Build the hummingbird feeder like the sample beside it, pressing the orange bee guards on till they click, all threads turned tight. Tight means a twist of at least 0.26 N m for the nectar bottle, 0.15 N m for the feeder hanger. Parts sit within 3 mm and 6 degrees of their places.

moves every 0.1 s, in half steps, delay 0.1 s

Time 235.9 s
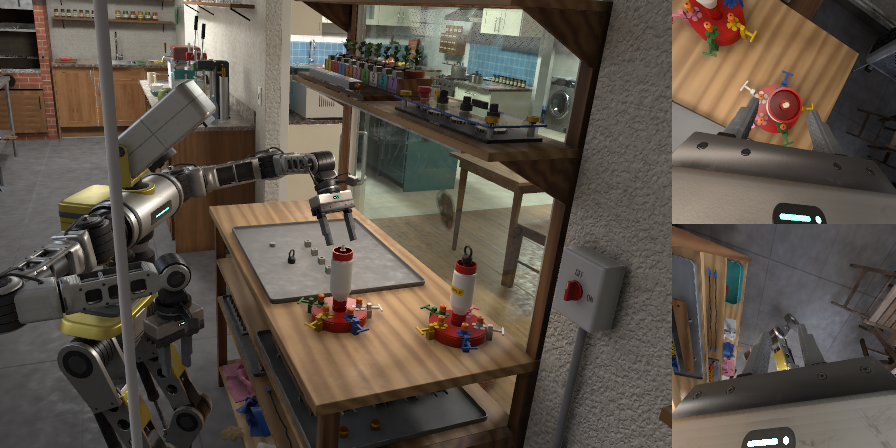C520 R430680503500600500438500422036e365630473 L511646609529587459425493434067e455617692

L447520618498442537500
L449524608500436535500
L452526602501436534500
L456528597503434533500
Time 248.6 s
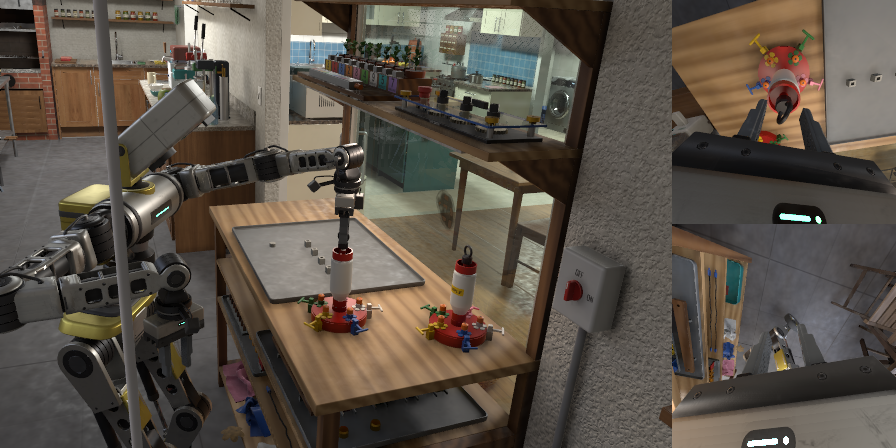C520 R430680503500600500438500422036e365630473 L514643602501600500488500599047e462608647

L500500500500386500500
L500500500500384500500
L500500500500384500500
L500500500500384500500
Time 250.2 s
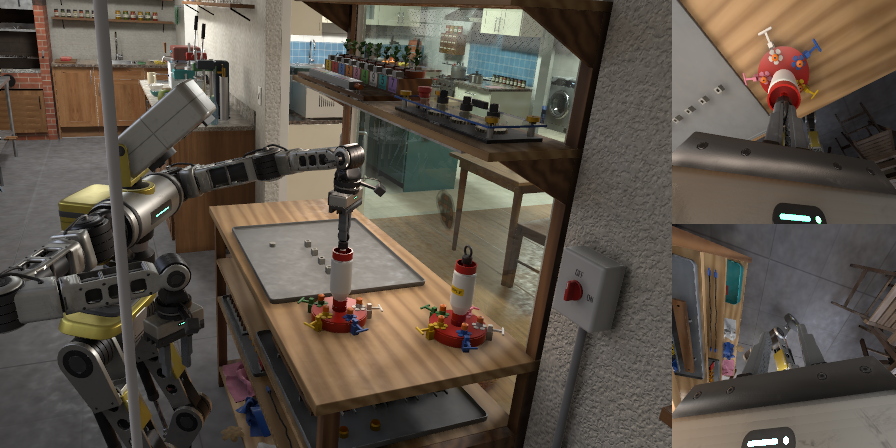C520 R430680503500600500438500422036e365630473 L514643602500600500459500409005e461608647

L500506500500544500500
L500510500500584500500
L500512500500604500500
L501512501500608500500
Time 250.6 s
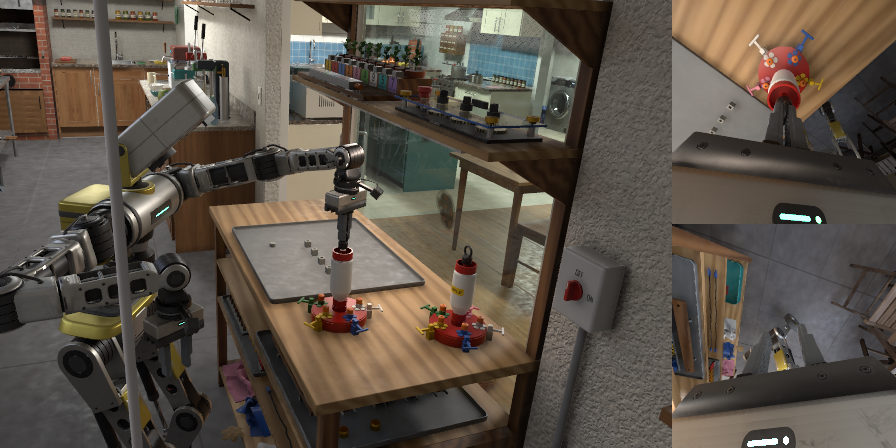C520 R430680503500600500438500422036e365630473 L514643602500600500420500440005e462608647

L501512501500608500500
L501512501499610501500
L501512501499610501500
L501512501499608501500
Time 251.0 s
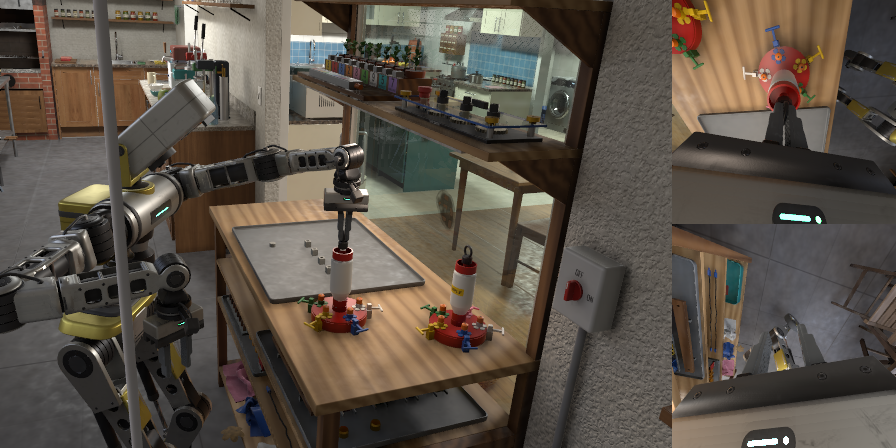C520 R430680503500600500438500422036e365630473 L514643602500600500401500515005e462608647

L503512500499608501500
L503512500499610501500
L503512500499610501500
L503512500499608501500
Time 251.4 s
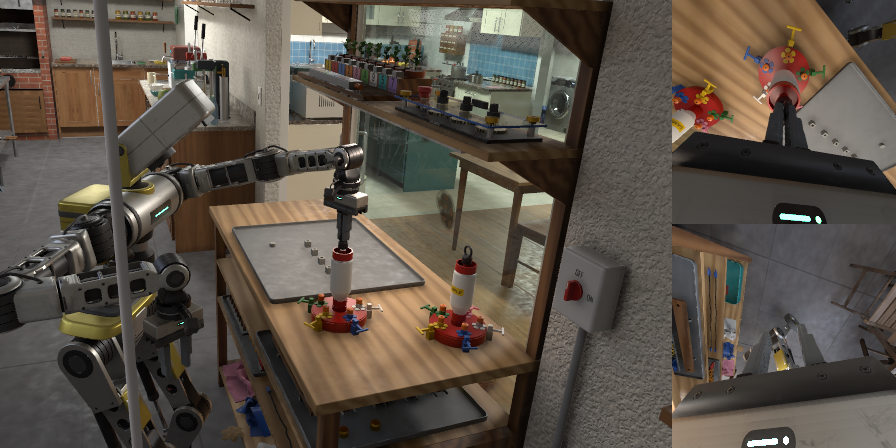C520 R430680503500600500438500422036e365630473 L514643602501600500434500575005e462609647

L503512500500608503500
L503512500500608503500
L503512500500610503500
L501512501500602503500
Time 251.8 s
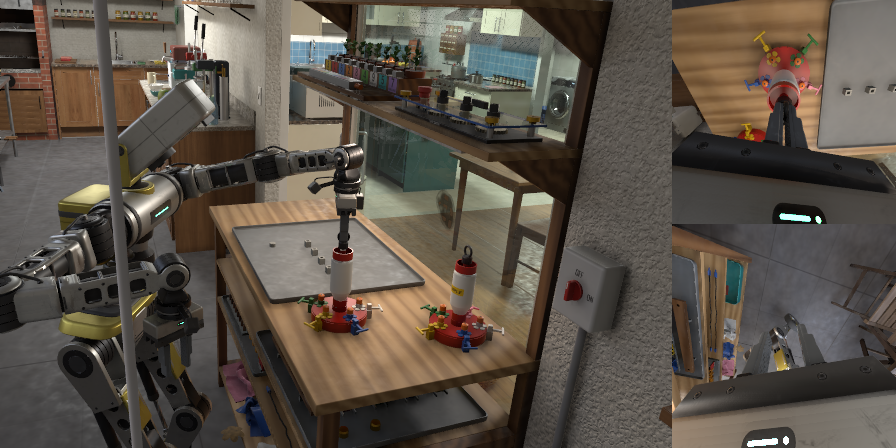C520 R430680503500600500438500422036e365630473 L514643602501600500516500599005e462609647

L501506501501564501500
L503502500501526501540
L503500500501506501540
L500500500500500500530
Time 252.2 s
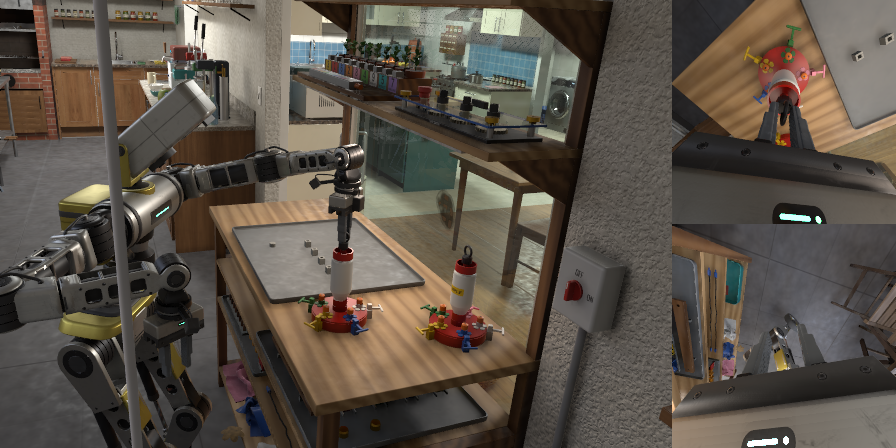C520 R430680503500600500438500422036e365630473 L515644602500600500544500590045e462609647

L497500500500500500500
hold
L500500500
hold
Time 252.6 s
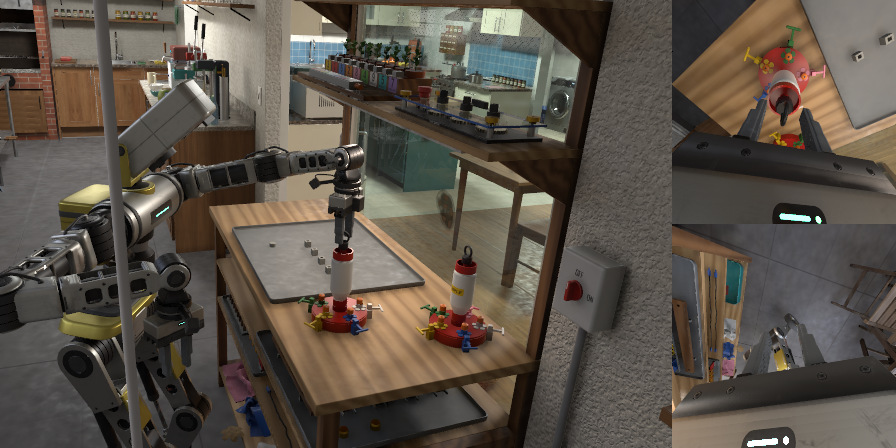C520 R430680503500600500438500422036e365630473 L514643602500600500544500590047e462609647

hold
L500500500500452500500
L500500500500406500500
L500500500500386500500
L500500500500384500500
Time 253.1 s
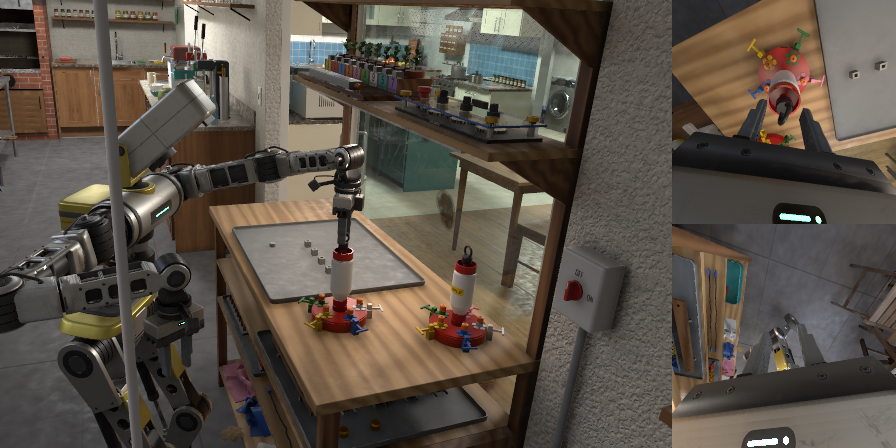C520 R430680503500600500438500422036e365630473 L514643602500600500502500600047e462609647

L500500500500384500500
L500500500500386500500
L500500500500386500500
L500500500500384500500
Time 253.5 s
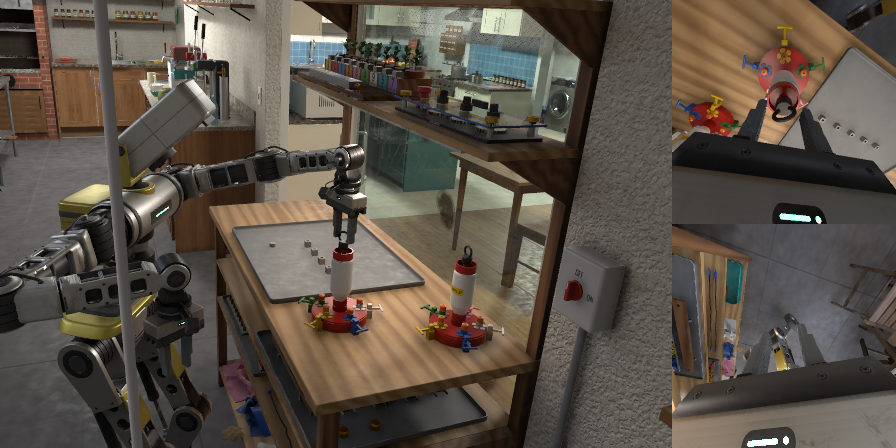C520 R430680503500600500438500422036e365630473 L514643602500600500433500575047e462609647

L500500500500384500500
L500500500500384500500
L500500500500384500500
L501500501501386499500e497490500
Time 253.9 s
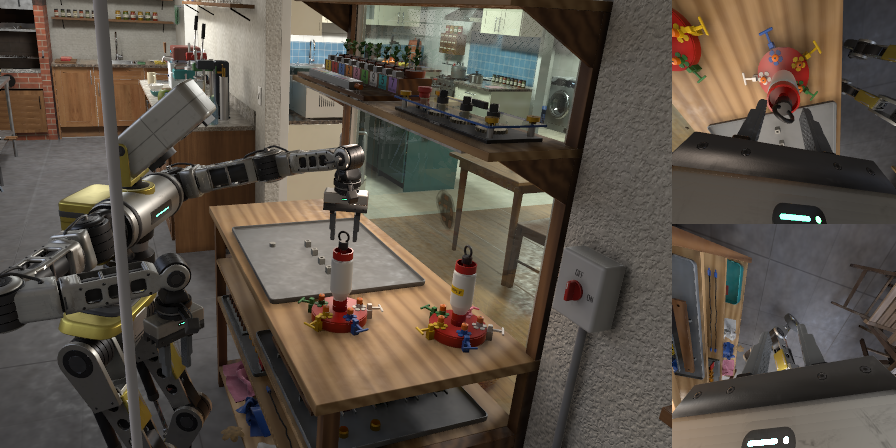C520 R430680503500600500438500422036e365630473 L514643602500600500401500488047e462608647

L501500501501386499500
L500500500500390500500
L500500500500412500500
L500500500500440500460
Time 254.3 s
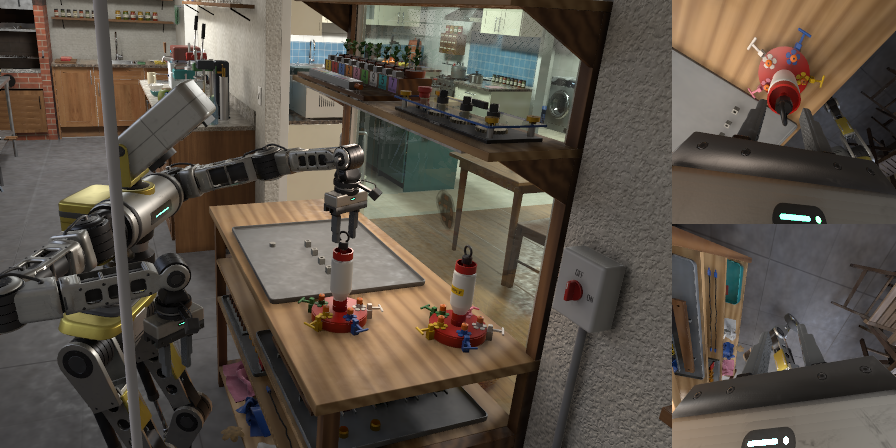C520 R430680503500600500438500422036e365630473 L514643602500600500440500420047e461607647

L499500499500470500460
L500500500500490500471
hold
L500500500500508500500
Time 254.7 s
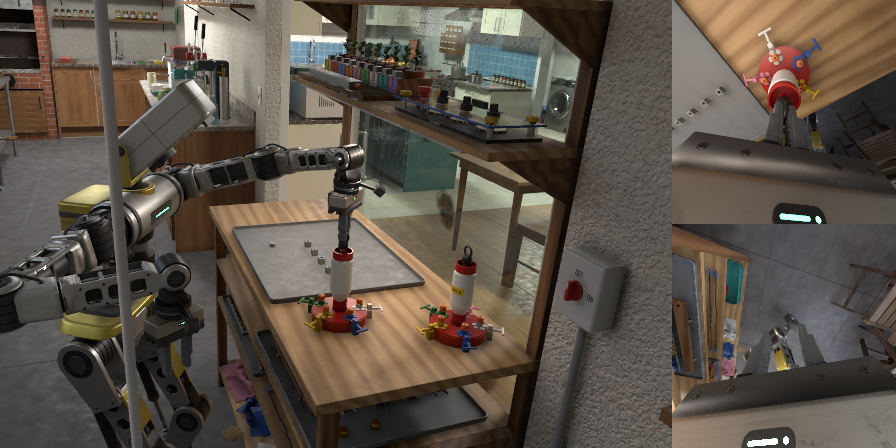C520 R430680503500600500438500422036e365630473 L514643602500600500457500410005e461607647

L500506500500544500500
L500510500500584500500
L500510500500602500500
L500512500500606500500
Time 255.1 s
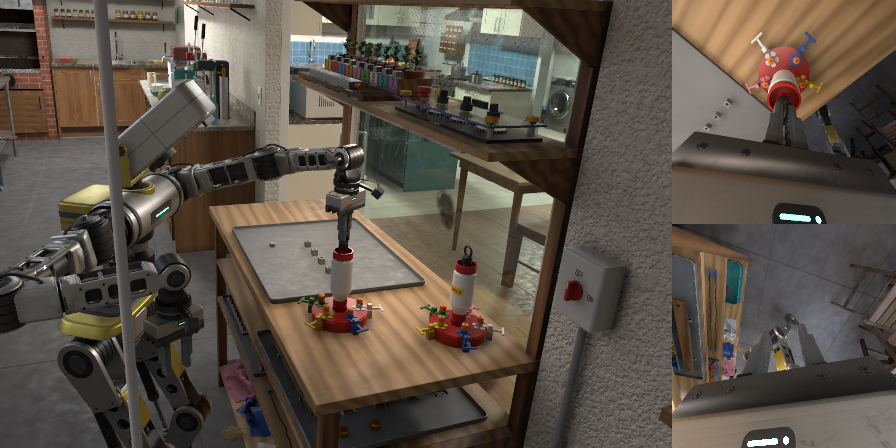C520 R430680503500600500438500422036e365630473 L514644602500600500425500434005e461607647

L500512500500608500500
L500512500499608501500
L500512500500608503500
L500512500500608500500
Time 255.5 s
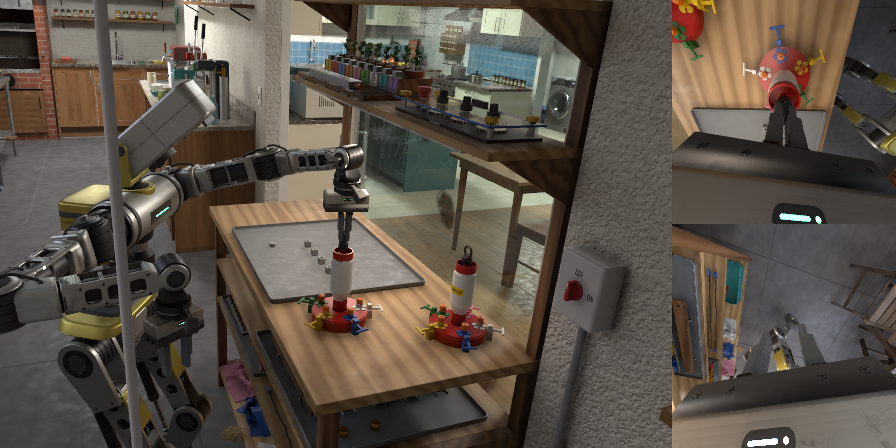C520 R430680503500600500438500422036e365630473 L514644602501600500400501506005e462608647

L500512500499608501500
L500512500500608503500
L500512500501608501500
L500512500501608501500
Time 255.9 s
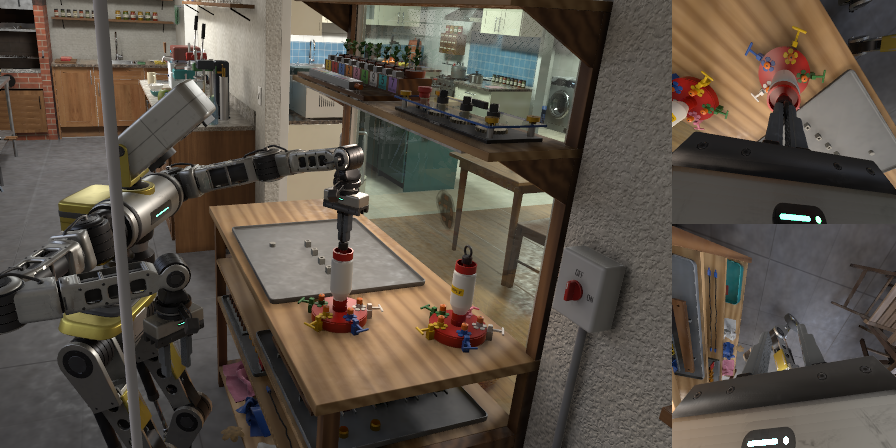C520 R430680503500600500438500422036e365630473 L514644602501600500433501574005e462608648

L500512500500606503500
L500512500501606501500
L500512500501608501500
L500510500501602501500
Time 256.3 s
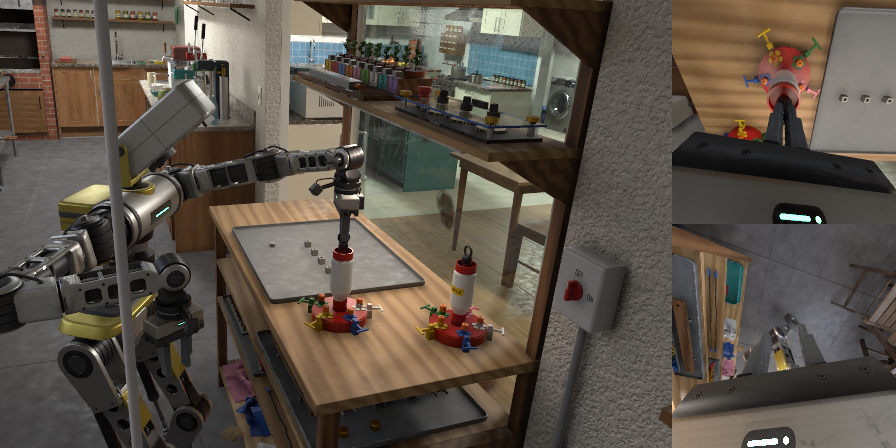C520 R430680503500600500438500422036e365630473 L514644602501600500495500600005e462609648

L500506500501564501500
L500500500501524501540
L500500500500506500540
L500500500500502500533
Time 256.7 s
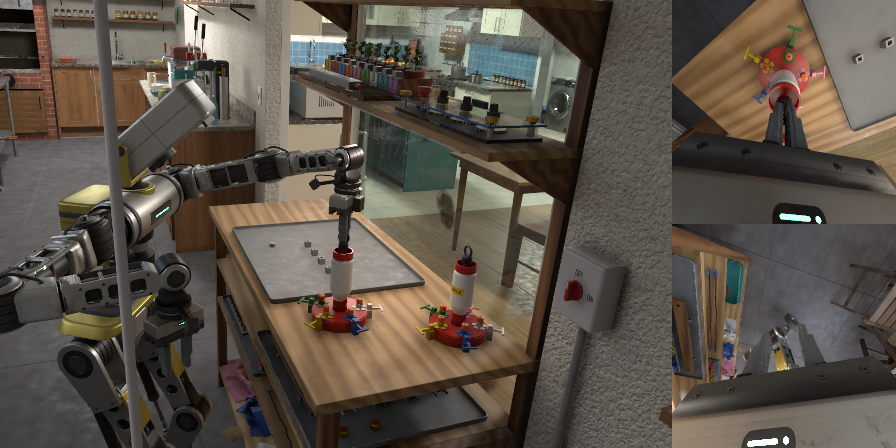C520 R430680503500600500438500422036e365630473 L514644602500600500542500591029e462609647

hold
hold
hold
hold
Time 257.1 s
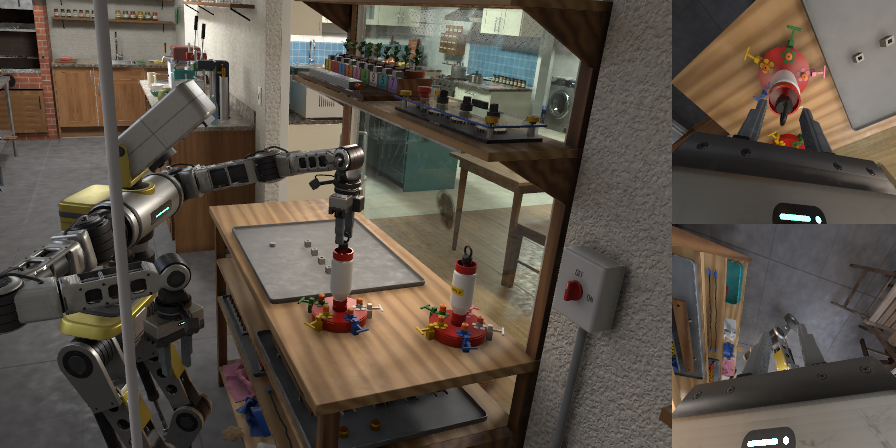C520 R430680503500600500438500422036e365630473 L514644602500600500542500591047e462609647

hold
L500500500500452500500
L500500500500404500500
L500500500500386500500
L500500500500386500500
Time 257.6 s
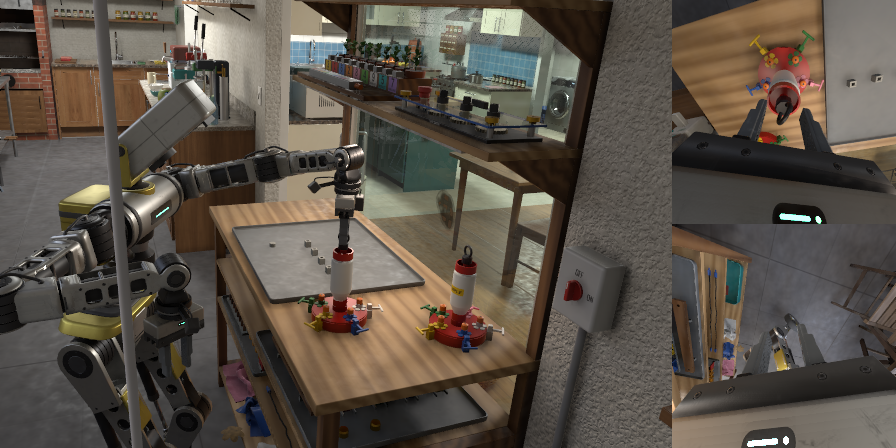C520 R430680503500600500438500422036e365630473 L514644602500600500489500599047e462609647

L500500500500384500500
L500500500500384500500
L500500500500384500500
L500500500500386500500
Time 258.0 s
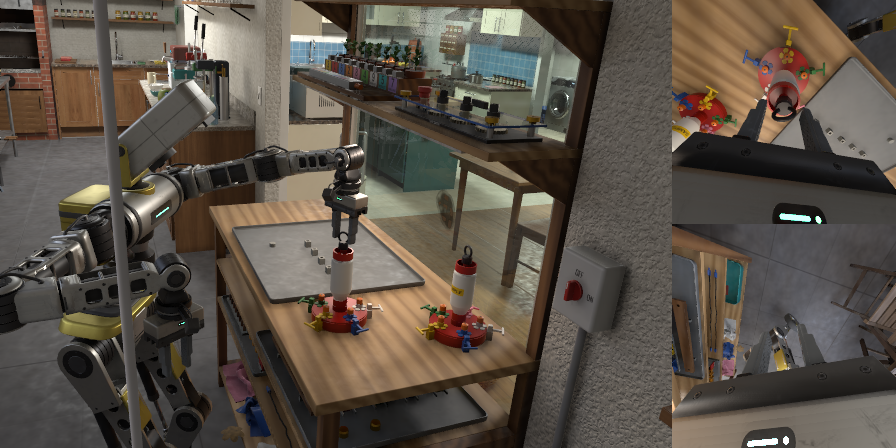C520 R430680503500600500438500422036e365630473 L514644602500600500418500557047e462609647

L500500500500386500500
L500500500500384500500
L500500500500384500500
L500500500500384500500
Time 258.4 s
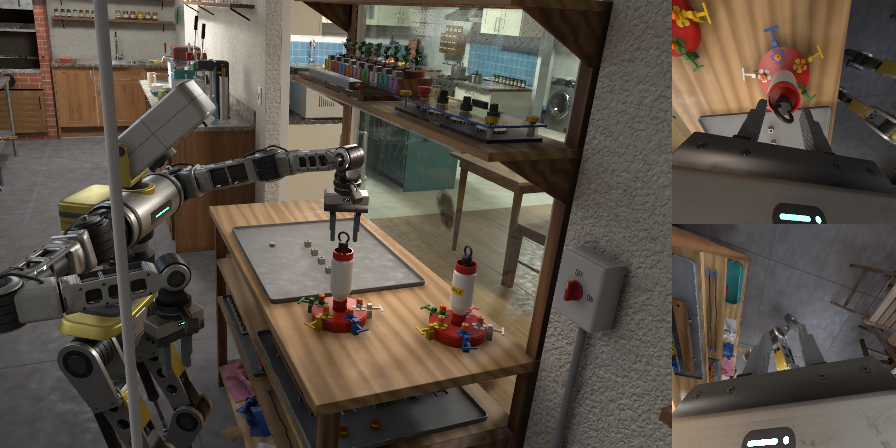C520 R430680503500600500438500422036e365630473 L514644602500600500403500476047e462608647

L500500500500384500500
L500500500500390500500
L500500500500414500500
L500500500500442500460
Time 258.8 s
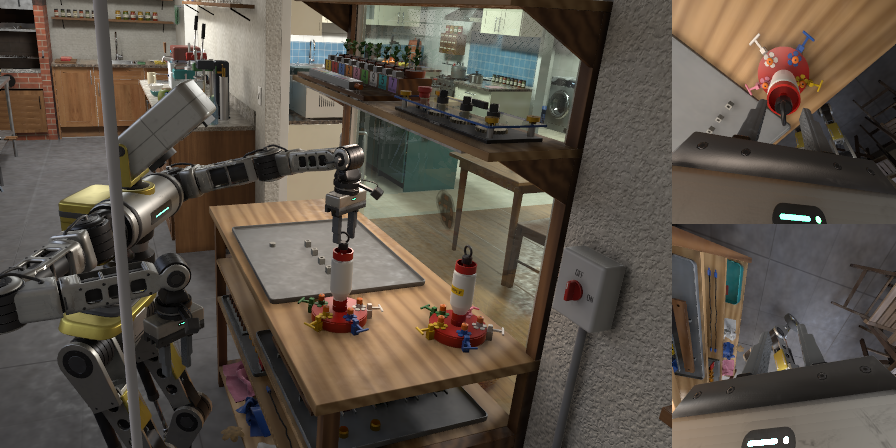C520 R430680503500600500438500422036e365630473 L514644602500600500446500416047e462608648

L500500500500470500460
L500500500500490500460
L500500500500498500486
hold
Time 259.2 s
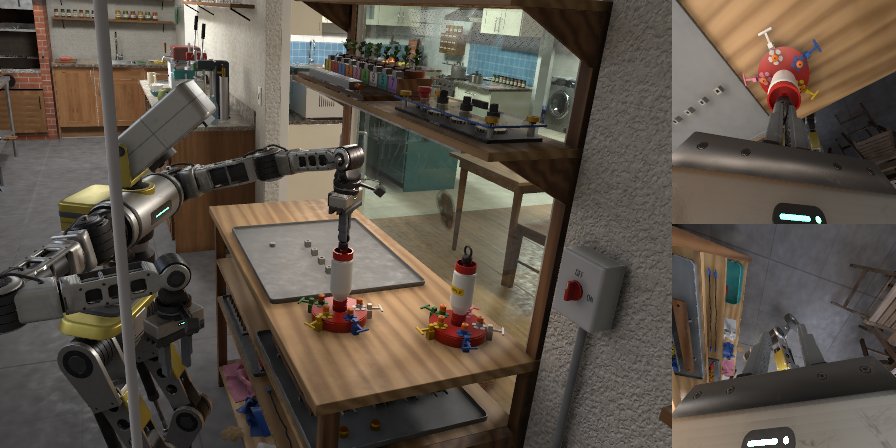C520 R430680503500600500438500422036e365630473 L514644602500600500459500409005e462608648

hold
L500502500500508500500
L500506500500544500500
L500510500500584500500
L500512500500604500500
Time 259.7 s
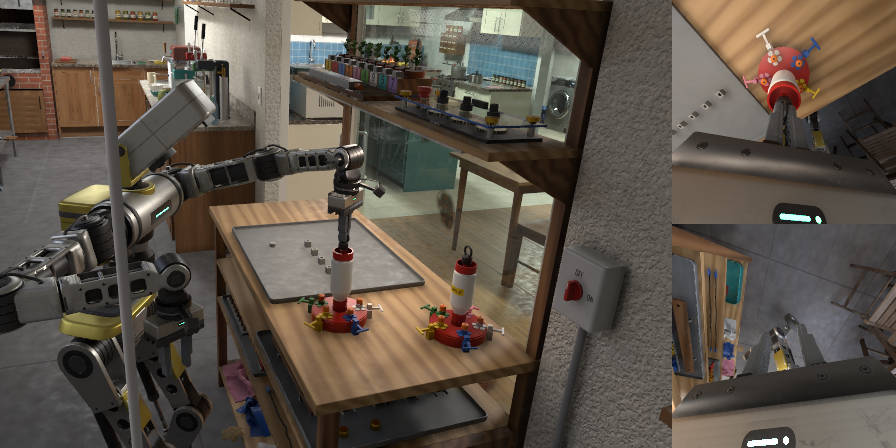C520 R430680503500600500438500422036e365630473 L514644602500600500440500420005e462608648

L500512500500608500500
L500512500500608500500
L500512500500608500500
L500512500500608500500
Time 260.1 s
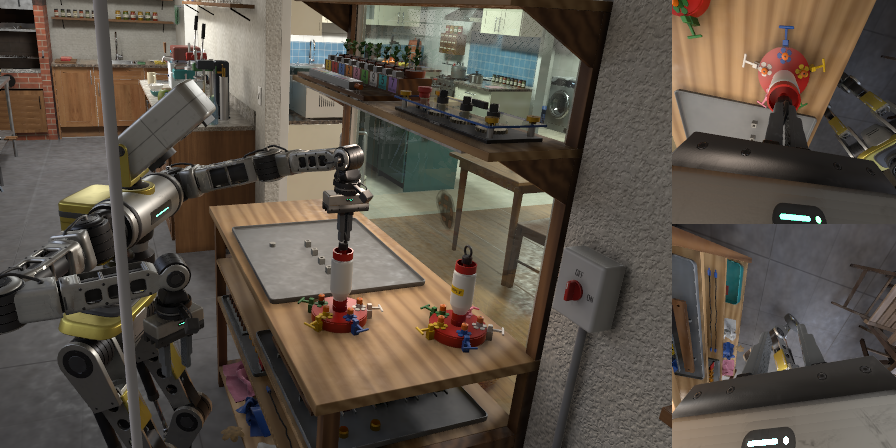C520 R430680503500600500438500422036e365630473 L514644602501600500401501485005e462608648

L500512500500608500500
L500512500501608501500
L500512500501608501500
L500512500500608503500
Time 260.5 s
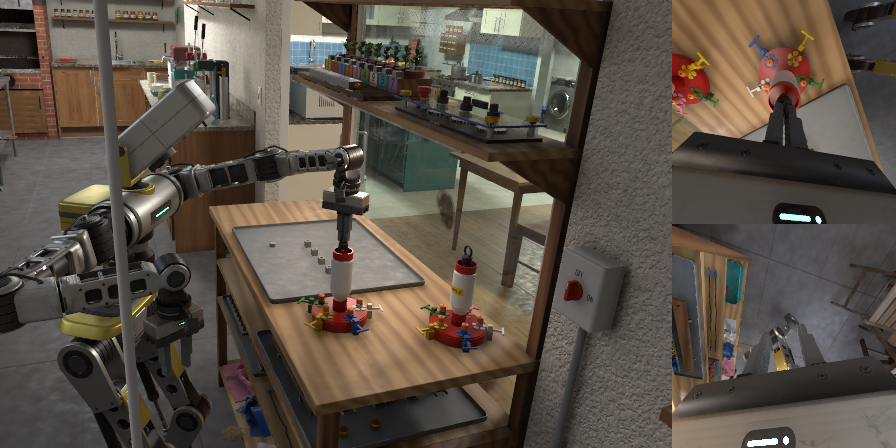C520 R430680503500600500438500422036e365630473 L514644602501600500419501559005e462609648

L500512500501608501500
L500512500500608500500
L500512500501608501500
L500512500501608501500
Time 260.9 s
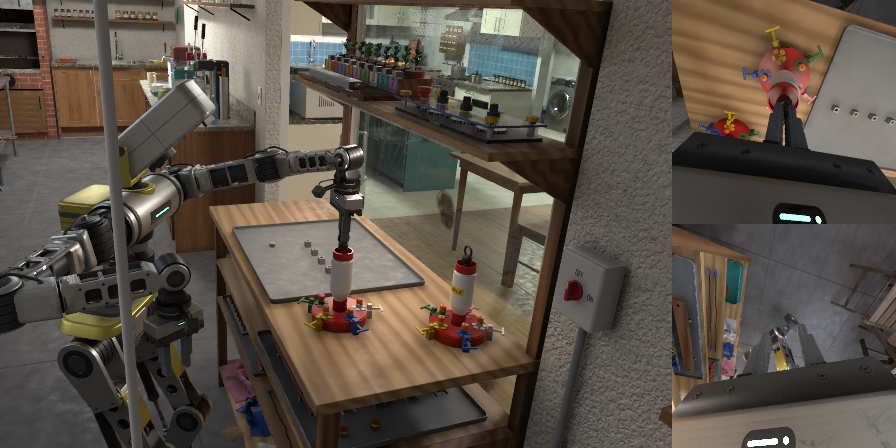C520 R430680503500600500438500422036e365630473 L514644602500600500484500599005e462609647

L500512500500602500500
L500506500500566500500
L500502500501526501540
L500500500500506500540
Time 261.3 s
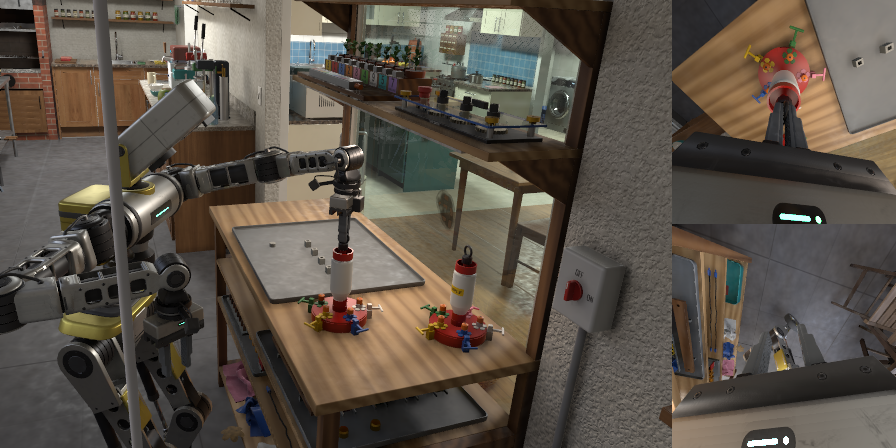C520 R430680503500600500438500422036e365630473 L514644602500600500541500591006e462609647

L500500500500500500527
hold
hold
hold
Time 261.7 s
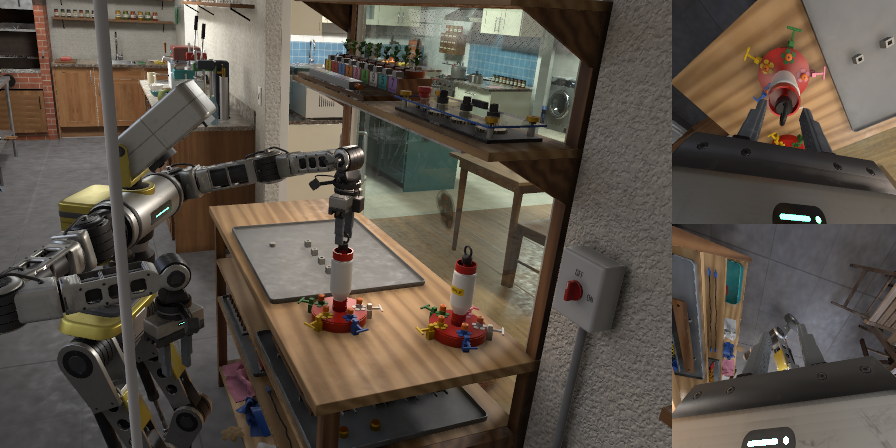C520 R430680503500600500438500422036e365630473 L514644602500600500542500591047e462609647

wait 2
L501500501500454500500
L501500501500406500500
L500500500500386500500
L500500500500386500500
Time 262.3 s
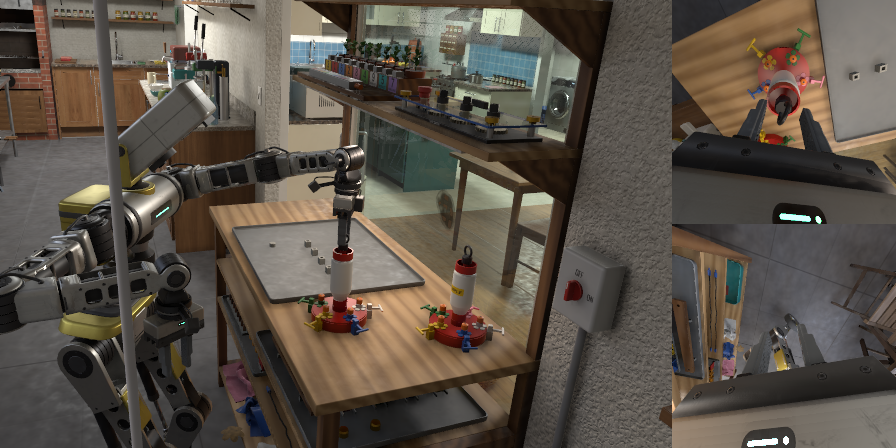C520 R430680503500600500438500422036e365630473 L514644602500600500499500600047e462609647

L500500500500384500500
L500500500500384500500
L500500500500384500500
L500500500500386500500
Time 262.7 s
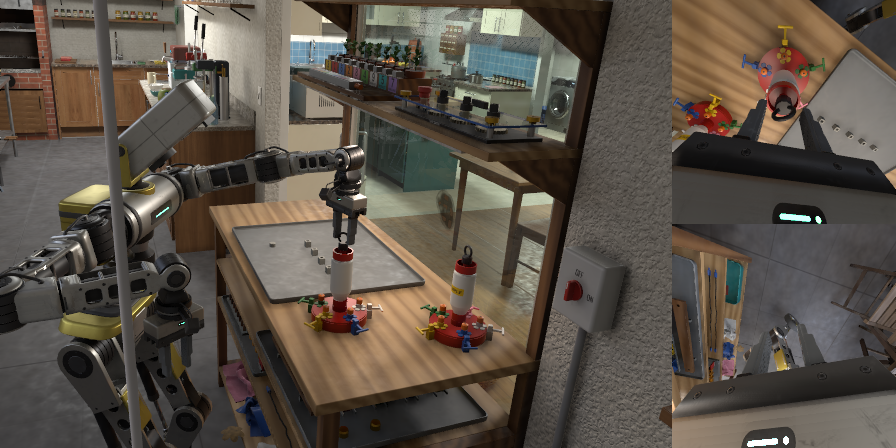C520 R430680503500600500438500422036e365630473 L514644602500600500424500566047e462609648

L500500500500386500500
L500500500501384499500
L501500499501384499500
L501500499500384500500
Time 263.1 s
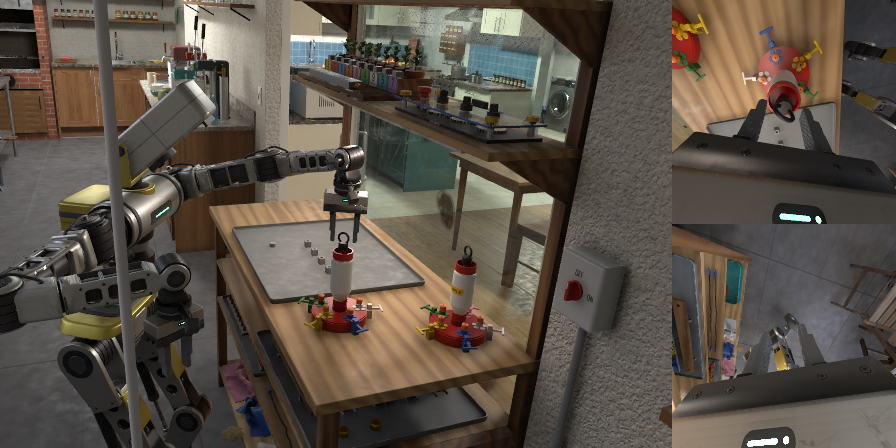C520 R430680503500600500438500422036e365630473 L514644602500600500401500487047e462609648

L500500500500384500500
L500500500500390500500e497490500
L500500500500414500500
L500500500500442500460
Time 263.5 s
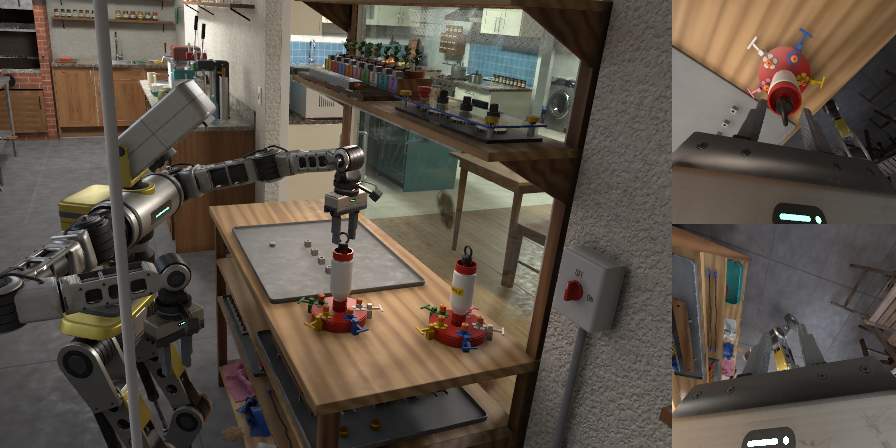C520 R430680503500600500438500422036e365630473 L514644602500600500442500419047e461607647

L500500500500470500460
L500500500500490500462
hold
L500500500500508500500
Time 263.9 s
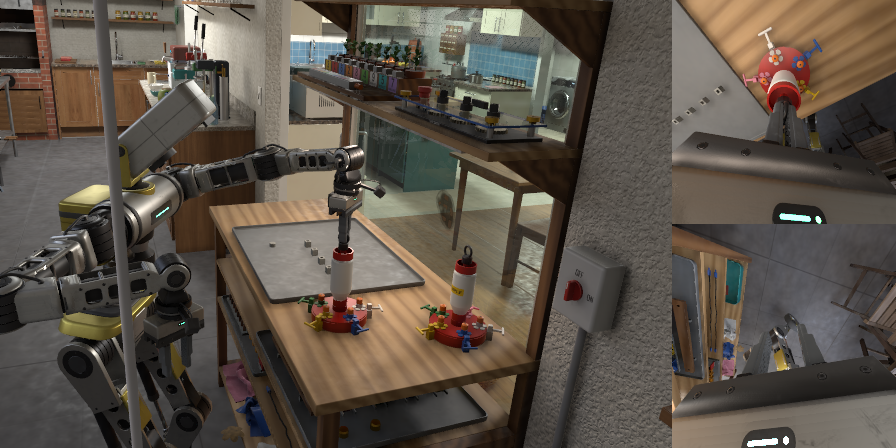C520 R430680503500600500438500422036e365630473 L514644602500600500458500409005e461607648

L500504500500544500500
L500510500500584500500
L500510500500604500500
L500510500499608501500
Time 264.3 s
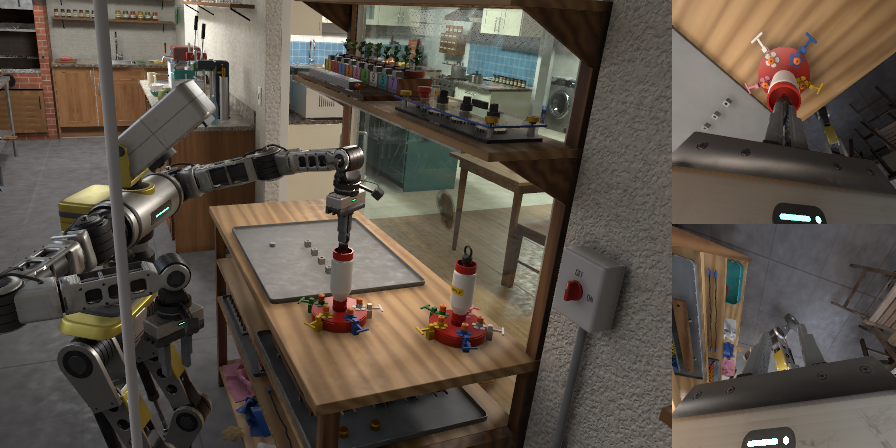C520 R430680503500600500438500422036e365630473 L514644602501600500426500433005e462608648

L500510500499608501500
L500510500500608500500
L500510500500608500500
L501510501499608501500
